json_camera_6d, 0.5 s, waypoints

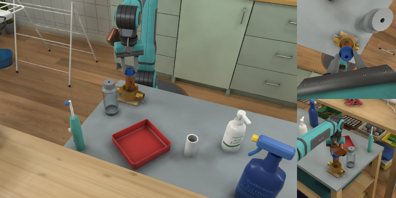R -80 -126 1032, -2 78 63, -97 14 -21, 41. Camera 713, 2 -78 -63
{"arm": {"position": [-0.080, -0.126, 1.032], "rotation": [0.254, 0.614, -0.747, -0.967, 0.143, -0.211], "gripper": 0.041}}

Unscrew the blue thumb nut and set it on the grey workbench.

{"arm": {"position": [-0.080, -0.126, 1.033], "rotation": [0.074, 0.633, -0.771, -0.997, 0.031, -0.070], "gripper": 0.001}}
